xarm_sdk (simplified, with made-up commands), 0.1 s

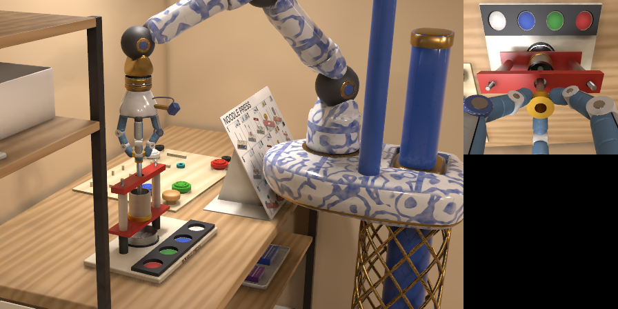R 432 383 235, 0 0 -100, 55 83 0, 23, tips 0 -19 146, 16 10 146, -18 10 146. Base. Camera -262 1713 725, 32 -90 -31, -94 -34 3
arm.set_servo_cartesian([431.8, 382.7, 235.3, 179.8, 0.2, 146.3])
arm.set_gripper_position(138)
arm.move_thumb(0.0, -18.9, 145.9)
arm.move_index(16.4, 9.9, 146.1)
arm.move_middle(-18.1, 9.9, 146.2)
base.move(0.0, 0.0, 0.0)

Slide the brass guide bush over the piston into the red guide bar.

arm.set_servo_cartesian([431.4, 381.9, 230.5, 179.8, 0.2, 146.3])
arm.set_gripper_position(51)
arm.move_thumb(0.0, -9.0, 141.6)
arm.move_index(3.9, 4.1, 140.1)
arm.move_middle(-4.8, 2.6, 139.8)
base.move(-0.1, 0.1, 0.0)
